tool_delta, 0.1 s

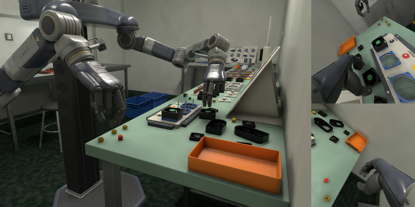R -111 167 484, 0 100 0, 88 0 -47, 23, tips 15 28 124, 24 66 126, 6 66 125, -10 40 66, -22 39 59. L 201 200 795, 0 100 0, 32 0 95, 72, tips 15 -3 124, 24 -90 125, 7 -90 125, -10 -40 66, -22 -39 60. Base. Camera 267, 0 26 97, 100 0 0

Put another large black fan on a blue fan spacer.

R500500500500500500501t500500500i500500500m500500500r500500500l500500501 L499500514500500500501t500500500i500500500m500500500r500500500l500500500 B500500500
